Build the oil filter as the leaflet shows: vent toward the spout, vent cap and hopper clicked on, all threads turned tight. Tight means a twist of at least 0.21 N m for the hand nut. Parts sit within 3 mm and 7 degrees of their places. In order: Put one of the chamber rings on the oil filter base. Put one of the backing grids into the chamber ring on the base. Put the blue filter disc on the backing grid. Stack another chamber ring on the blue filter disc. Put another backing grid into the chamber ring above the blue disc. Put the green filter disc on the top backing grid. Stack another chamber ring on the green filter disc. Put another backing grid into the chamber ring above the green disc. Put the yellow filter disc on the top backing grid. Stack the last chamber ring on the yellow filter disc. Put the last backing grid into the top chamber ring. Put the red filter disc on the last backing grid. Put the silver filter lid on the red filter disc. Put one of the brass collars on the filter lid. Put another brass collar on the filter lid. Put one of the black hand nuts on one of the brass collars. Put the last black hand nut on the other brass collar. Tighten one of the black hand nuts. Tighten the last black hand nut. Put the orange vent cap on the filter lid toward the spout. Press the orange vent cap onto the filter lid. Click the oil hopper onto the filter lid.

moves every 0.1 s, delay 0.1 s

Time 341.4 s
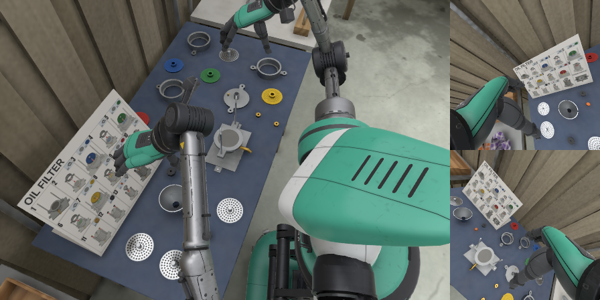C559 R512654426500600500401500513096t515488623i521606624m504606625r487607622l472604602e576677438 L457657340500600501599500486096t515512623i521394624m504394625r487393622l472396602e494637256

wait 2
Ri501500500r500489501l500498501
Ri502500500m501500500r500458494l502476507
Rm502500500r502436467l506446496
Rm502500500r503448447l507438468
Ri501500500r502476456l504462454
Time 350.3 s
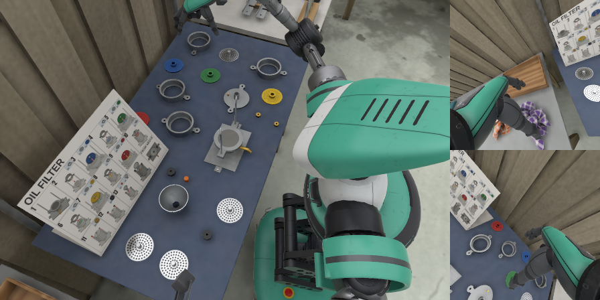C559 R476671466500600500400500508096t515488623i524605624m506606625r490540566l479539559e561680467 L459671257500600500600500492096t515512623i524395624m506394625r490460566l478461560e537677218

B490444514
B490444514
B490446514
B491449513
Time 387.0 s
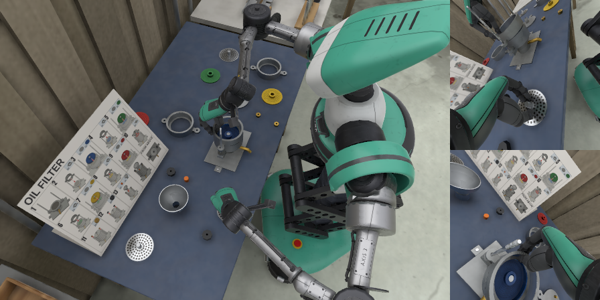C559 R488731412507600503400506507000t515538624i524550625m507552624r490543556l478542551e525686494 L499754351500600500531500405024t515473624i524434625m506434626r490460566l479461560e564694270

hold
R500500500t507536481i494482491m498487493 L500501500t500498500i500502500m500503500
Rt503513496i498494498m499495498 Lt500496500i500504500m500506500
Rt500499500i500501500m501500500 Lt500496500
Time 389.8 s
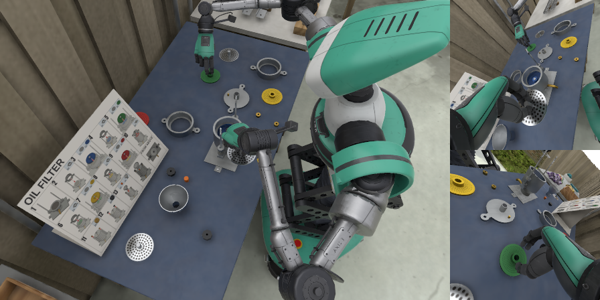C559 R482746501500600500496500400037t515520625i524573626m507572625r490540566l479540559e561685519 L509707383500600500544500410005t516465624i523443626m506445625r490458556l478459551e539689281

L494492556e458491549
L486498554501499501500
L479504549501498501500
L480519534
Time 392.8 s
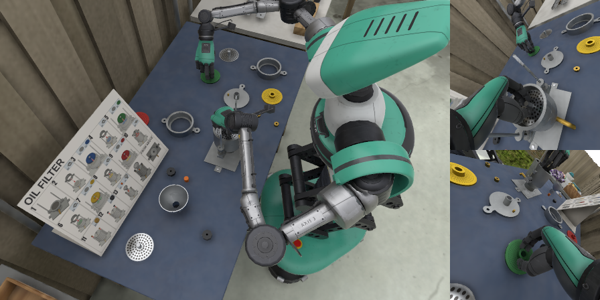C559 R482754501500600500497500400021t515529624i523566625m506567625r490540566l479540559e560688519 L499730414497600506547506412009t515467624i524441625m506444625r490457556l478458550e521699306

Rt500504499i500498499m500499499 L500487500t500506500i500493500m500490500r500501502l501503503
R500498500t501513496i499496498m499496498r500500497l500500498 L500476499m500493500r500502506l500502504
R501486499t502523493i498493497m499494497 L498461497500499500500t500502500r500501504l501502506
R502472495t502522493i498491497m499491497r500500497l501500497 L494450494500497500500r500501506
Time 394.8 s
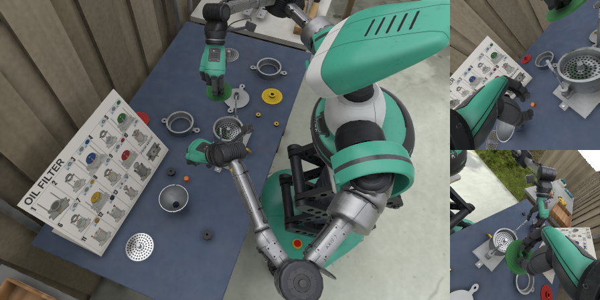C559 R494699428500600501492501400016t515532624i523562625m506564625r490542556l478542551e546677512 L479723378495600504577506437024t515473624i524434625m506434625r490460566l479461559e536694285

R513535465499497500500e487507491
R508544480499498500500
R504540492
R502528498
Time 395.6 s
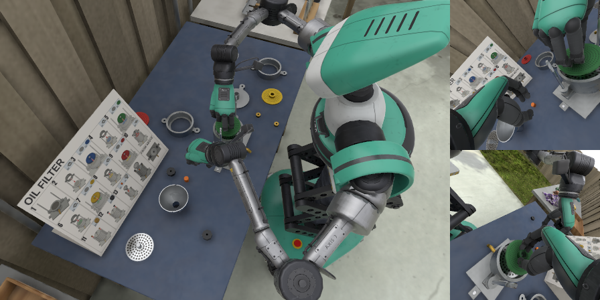C559 R501719412500600500497500400016t515532624i523562625m506564625r490542556l478542551e540682509 L480723378495600504577506437024t515473624i524434625m506434625r490460566l479461559e536694285

R501504502499500501500
R502509504498500502500
R502512503
R501513502
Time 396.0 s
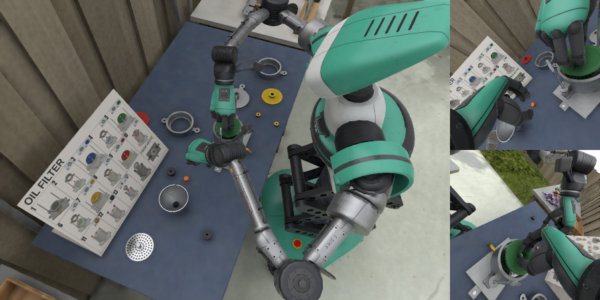C559 R501721413499600499497499400016t515532624i523562625m506564625r490542556l478542551e541683510 L479723378495600504577506437024t515473624i524434625m506434625r490460566l479461559e536694285

R500512501
R500512500
R501512500
R500510500
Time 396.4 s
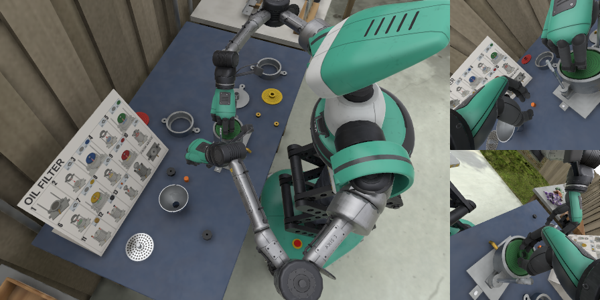C559 R501727413499600498497498400016t515532624i523562625m506564625r490542556l478542551e542685510 L479723378495600504577506437024t515473624i524434625m506434625r490460566l479461559e536694285

R500506500
hold
hold
Rt501515495i499493498m500492497r500501500 L500497487500499500500
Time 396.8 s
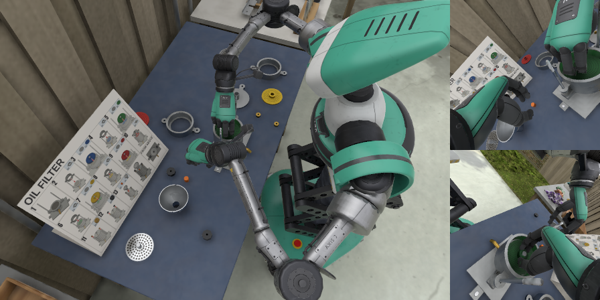C559 R501730413499600498497498400016t515532624i523562625m506564625r490542556l478542551e543686510 L480723378495600504577506437024t515473624i524434625m506434625r490460566l479461559e536694285

R500499500t500505499i500498499m500497499 L500494473500497500500
Rt500499500i500501500m500501500r500499500 L501490458500496500500
Rt500499500i500501500m500501500r500499500 L501489448500495500500
R501498500t500499500i500502500m500502500 L501488445500495500500
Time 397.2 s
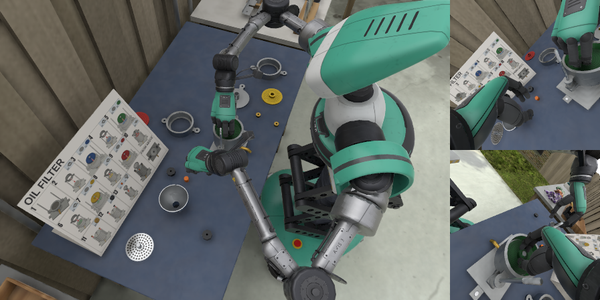C559 R501730413499600498497498400019t515530624i523563625m506565625r490542556l478542551e543686510 L479720368495600504580506440024t515473624i524434625m506434625r490460566l479461559e543692279

R501496500t500498500i500502500m500502500 L501489449500495500500
R500487500t500494500i500506500m500506500r500500501l500499501 L501491461500496499500
R499478501500501500500t500493500i500507500r500498503e499490500 L500494474500497499500
R492469506500507500500r500499506l501498505 L500497487
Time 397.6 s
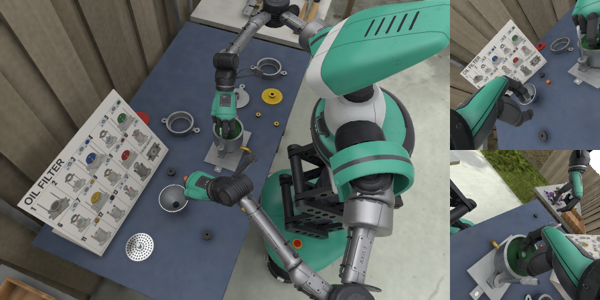C559 R501727413499600498497498400025t514528624i523566625m506568625r490542557l478542551e543685510 L480716347494600504584507446024t515473624i524434625m506434625r490460566l479461559e559687270

R483467512500515500500m500501500l501499504 L500499496
R474480518500524500500r500500503
R469497522501530499500r500500502l501499503
R466509524501532499500r500500502
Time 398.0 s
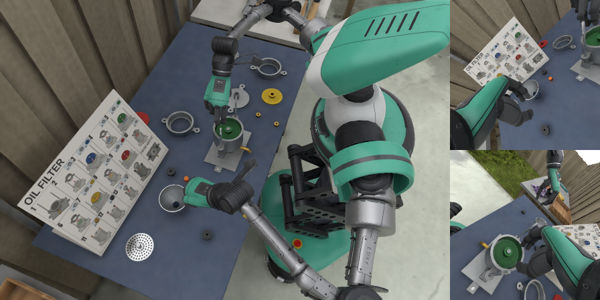C559 R494716417498600498476498403034t514522624i523572625m506572625r490540562l479540555e545681512 L480715343495600504584507447024t515473624i524434625m506434625r490460566l479461559e562686269

R465515525500533500500r500500502l500499503
R465519525500533500500r500500502
R465521525501533500500r500500502e500500500
R465522525501533500500l500501501
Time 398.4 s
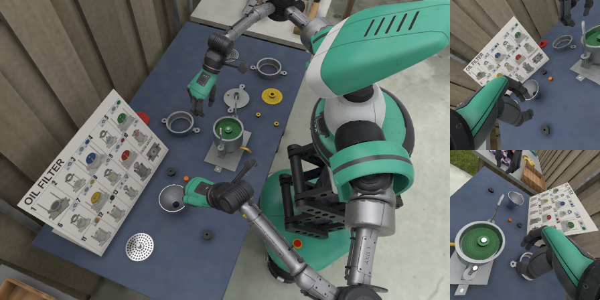C559 R479721428499600499434499425035t514522624i523572625m506572625r490540565l479539558e547682514 L480715343495600504584506447024t515473624i524434625m506434625r490460566l479461559e562686269

R465521525501533500500
R466520524501533500500
R466518524501533500500
R466516524501532500500
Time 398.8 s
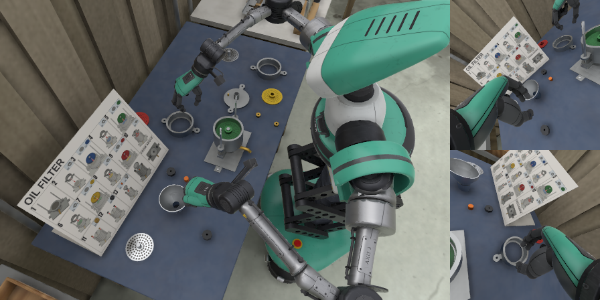C559 R464730438500600500406500465035t514522624i523572625m506572625r490540566l478539559e544683512 L480715343495600504584506447024t515473624i524434625m506434625r490460566l479461559e562686269

R467514523501531500500
R474510519500525501500e484501488
R482506513500518501500
R490503507501510500500
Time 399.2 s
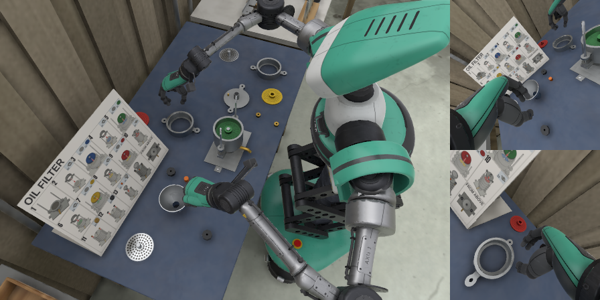C559 R451736448500600499400501508035t514522624i523572625m506572625r490540566l478539559e537685507 L480715343495600504584506447024t515473624i524434625m506434625r490460566l479461559e562686269

R497501502
hold
hold
hold
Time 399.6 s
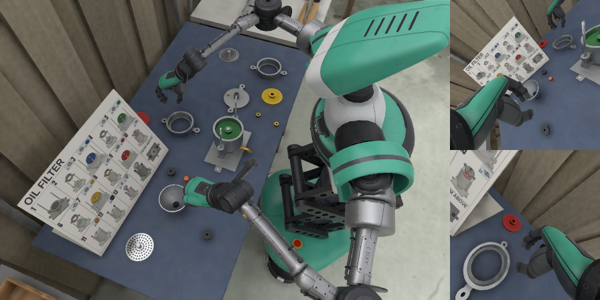C559 R448736450500600500401500517035t514522624i523572625m506572625r490540566l478539559e535685505 L480715343495600504584506447024t515473624i524434625m506434625r490460566l479461559e561686269

B499501494
B498502484
B497504473
B496507463
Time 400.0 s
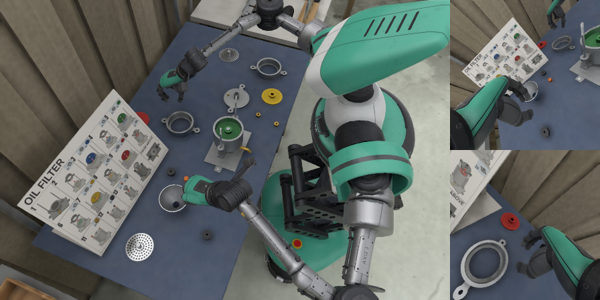C559 R450736452501600500402500519035t514522624i523572625m506572625r490540566l478539559e538685506 L479715345495600504583506445024t515473624i524434625m506434625r490460566l479461559e559686270

B495509452
B495510443
B494511436
B493512429
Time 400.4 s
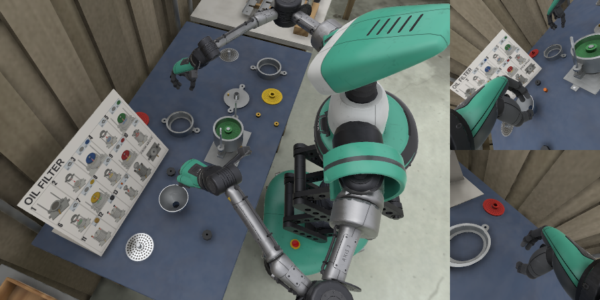C559 R461736469500600500405500532035t514522624i523572625m506572625r490540566l478539559e556685510 L476715359496600505575506434024t515473624i524434625m506434625r490460566l479461559e544686273

B492513424
B492513421
B493514421
B493514421
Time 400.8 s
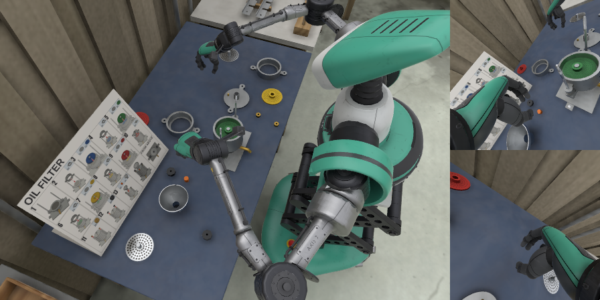C559 R484736492500600500415500552035t514522624i523572625m506572625r490540566l478539559e586685512 L474715382497600506558506419024t515473624i524434625m506434625r490460566l479461559e522686283

B492513423
B493512427
B494512433
B494511440
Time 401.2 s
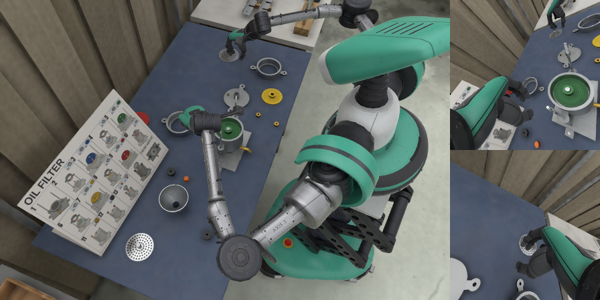C559 R512736511500600500428500570035t514522624i523572625m506572625r490540566l478539559e616685506 L477715405498600506539506408024t515473624i524434625m506434625r490460566l479461559e502686298

B494509448
B496507458
B497505468
B498503479
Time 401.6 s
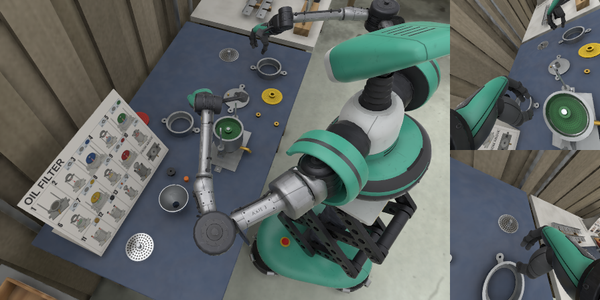C559 R534736519500600500440500580035t514522624i523572625m506572625r490540566l478539559e635685498 L483715420499600506524506403024t515473624i524434625m506434625r490460566l479461559e490686311

hold
hold
hold
hold
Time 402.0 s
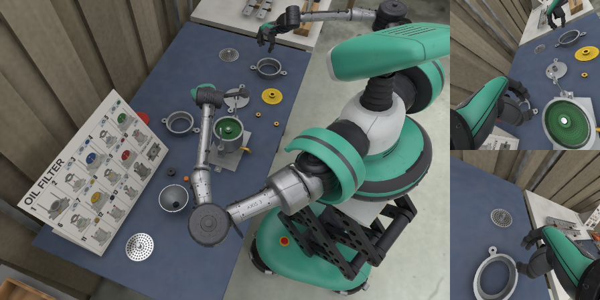C559 R539736521500600500443500582035t514522624i523572625m506572625r490540566l478539559e640685496 L484715424499600506520506402024t515473624i524434625m506434625r490460566l479461559e487686314

R500508497500507500500t501502500i500498500m500498500 L495502490500502500500
R500517494500513500500i500499500m500499500 L489505478500505500500
R499520494500512500500t501509499i500496500m500496499r500500498l501500499 L481509466499507500500
R499516497501507500500t500503500m500497500r500499500l501500500 L477511457499509499500
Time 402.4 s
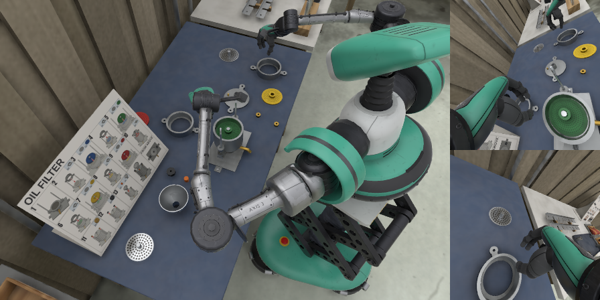C559 R539740520500600500451501587032t515523624i523571625m506571625r490540566l478539559e638686496 L482716420499600506517506402024t515473624i524434625m506434625r490460566l479461559e490684309

R500509498t500507499i500496500m500496499r500500499l500500499 L474511451499510499500
R501503499500501500500t500498500i500499500m500499500r500500501l500500501 L472511449499511500500
Rt500504499i500497499m500498499r500501500l500499500 L472510448499512500500
Rt500497501i500501500m500500501r500500501l500500501 L471509447499512500500
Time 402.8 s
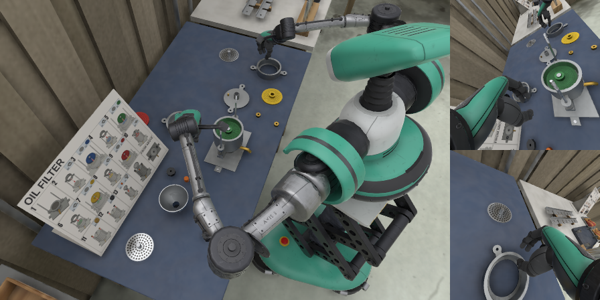C559 R539744519500600500457500590023t515529624i523567625m506567625r490540565l479539559e636688496 L471721400500600505503505400024t515473624i524434625m506434625r490460566l479461559e500676295

L471508447499512500500
Ri500501501 L471506447499512500500
L471505447499512500500e506501495
L471505447499512500500e500506499
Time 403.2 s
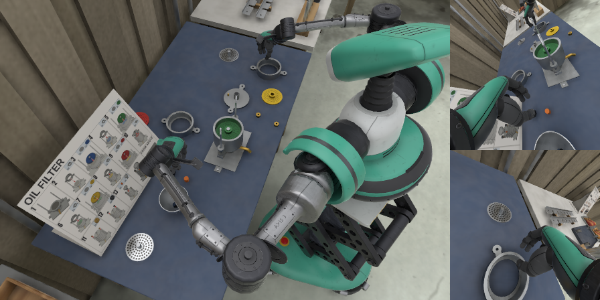C559 R539744519500600500457500590025t515527624i523568625m506567626r490540566l479539560e636688496 L459725376501600504485504401024t515473624i524434625m506434625r490460566l479461559e507672289

L471507447499512500500e497505502
L470508447498512501500
L471511447498512501500
L471512448498511500500
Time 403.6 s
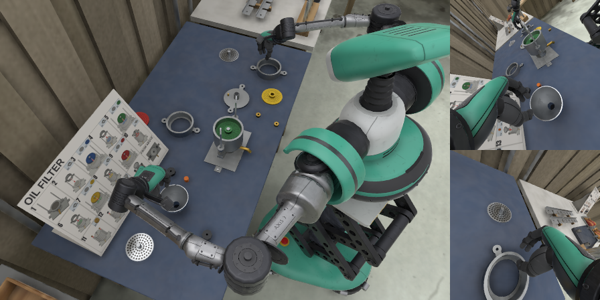C559 R539745518500600500457500590025t515527624i523567626m506567626r490540566l479539560e636688496 L446728353501600503469503405024t515473624i524434625m506434625r490460566l479461559e507674289

L472517449498511500500
R500500500 L473521452498511501500
L477526459498510501500
L482529468498508500500
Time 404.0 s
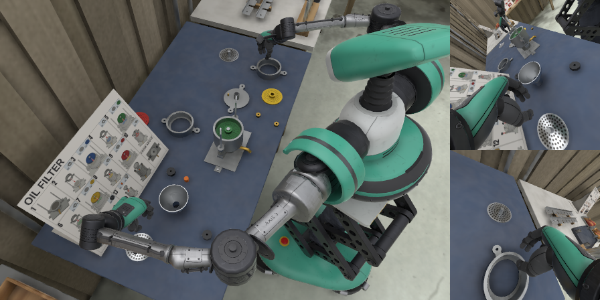C559 R539744519500600500457500590025t515527624i523567626m506567626r490540566l479539560e636688496 L434734331500600502454502411024t515473624i524434625m506434625r490460566l479461559e500678295

L489527482
L495522493498502500500
L499512499
L500504500
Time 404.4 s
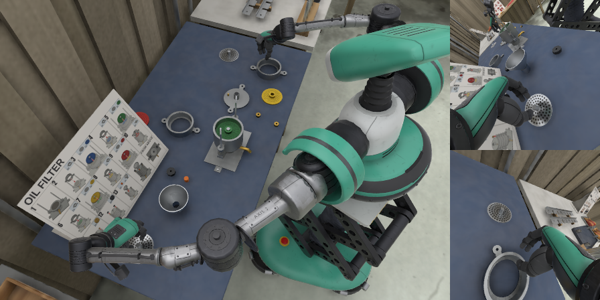C559 R539745519500600500457500590025t515527624i523567626m506567626r490540566l479539560e636688496 L429745322500600501448501415024t515473624i524434625m506434625r490460566l479461559e494684303

hold
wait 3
L500499501
hold
hold
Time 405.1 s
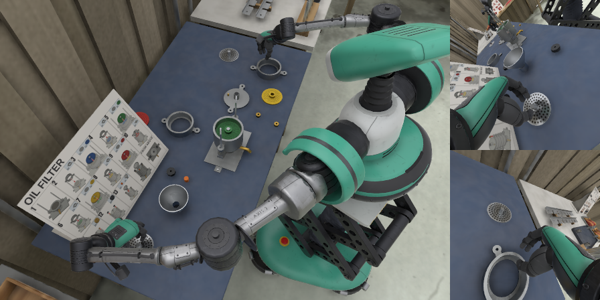C559 R539744519500600500457500590025t515527624i523567626m506567626r490540566l479539560e636688496 L429746322500600500448500415024t515473624i524434625m506434625r490460566l479461559e494685303

hold
R498506500500498500500
R496513500500497500500
R497517500
R499517500
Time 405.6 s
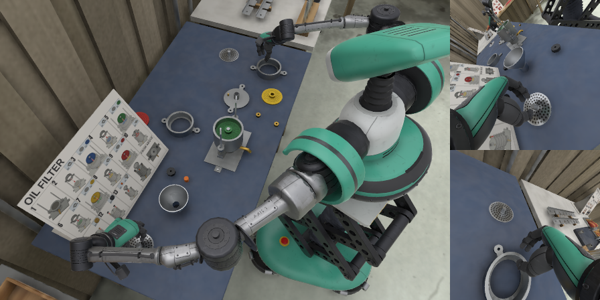C559 R538747519500600500455500589025t515527624i523567626m506567626r490540566l479539560e635689496 L429746322500600500448500415024t515473624i524434625m506434625r490460566l479461559e494685303

R501513499
R501509499
hold
R500501500
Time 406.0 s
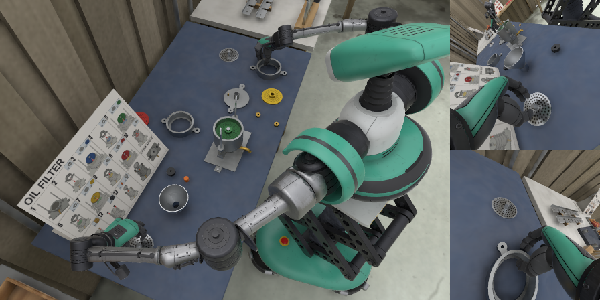C559 R538753519500600500455500589025t515527624i523567626m506567626r490540566l479539560e635691496 L429746322500600500448500415024t515473624i524434625m506434625r490460566l479461559e494685303

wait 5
R501499501
hold
hold
hold
